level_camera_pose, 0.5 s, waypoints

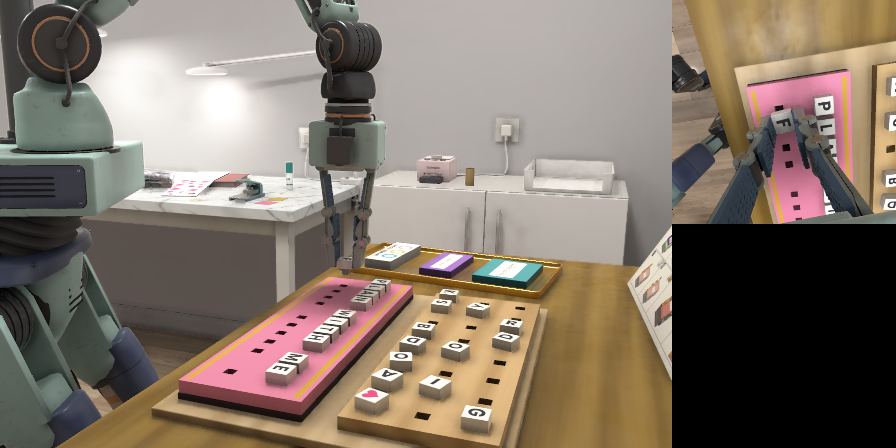R 14 226 924, -1 100 0, 97 1 -26, 22. Base. Camera 307, 0 20 98, 100 0 0
R504556481499600500597501474022 B500500500

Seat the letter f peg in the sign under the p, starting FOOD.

R502557482499600500593501464014
